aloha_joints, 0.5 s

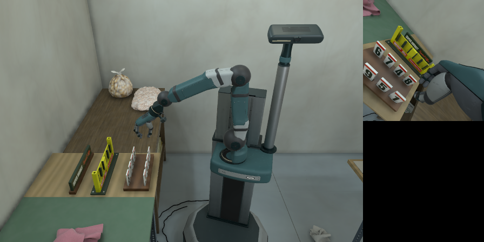R joints 77 -5 121 27 -7, 176 -443 1014, -7 -3 -100, 33 -94 0, 24, tips 15 28 124, 21 66 126, 4 66 125. Torso joints 519. Base. Camera 1218 105 1803, -81 -27 -52, -31 95 -1
[1.338, -0.084, 2.109, 0.463, -0.130, 0.25, 0.015, 0.028, 0.124, 0.021, 0.066, 0.126, 0.004, 0.066, 0.125, 0.519, 0.000, 0.000, 0.000]

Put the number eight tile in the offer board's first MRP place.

[1.316, 0.136, 2.009, 0.345, -0.104, 0.25, 0.015, 0.028, 0.124, 0.021, 0.066, 0.126, 0.004, 0.066, 0.125, 0.519, 0.000, 0.000, 0.000]
